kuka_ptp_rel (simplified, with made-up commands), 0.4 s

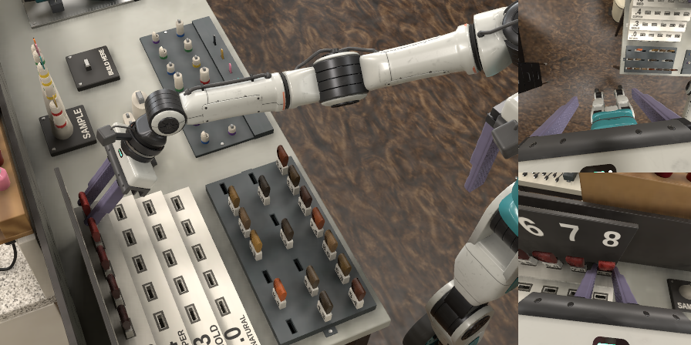R joints 57 35 -20 33 42 -51 -11, 720 -553 888, 63 -12 -77, -18 -98 0, 34. L joints 145 8 -104 72 143 -103 64, 372 13 1297, 0 0 -100, 0 -100 0, 128. Torso joints 400. Camera 869 206 1991, -33 -48 -81, -83 56 1

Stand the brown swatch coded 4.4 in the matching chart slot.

R: PTP_REL {A1 -3.50, A2 2.10, A3 0.47, A4 7.24, A5 -0.20, A6 -2.75, A7 3.41}
R: GRIP(42.8)
L: PTP_REL {A1 0.08, A2 0.03, A3 0.04, A4 0.12, A5 0.04, A6 0.03, A7 0.09}
